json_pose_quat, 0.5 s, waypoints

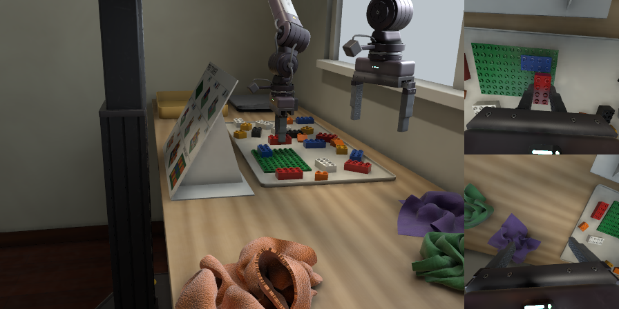R 415 -373 194, 0 0 -100, -39 92 1, 110. L 324 25 60, 0 0 -100, 4 100 0, 30. Base. Camera -33 -1217 394, 16 94 -29, 99 -17 1
{"right": {"position": [0.415, -0.373, 0.194], "rotation": [0.002, 0.200, -0.980, -0.002], "gripper": 0.110}, "left": {"position": [0.324, 0.025, 0.060], "rotation": [0.001, -0.018, -1.000, 0.000], "gripper": 0.030}, "base": [0.000, 0.000, 0.000]}

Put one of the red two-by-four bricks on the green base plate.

{"left": {"position": [0.327, 0.026, 0.055], "rotation": [0.002, -0.017, -1.000, 0.001], "gripper": 0.000}}
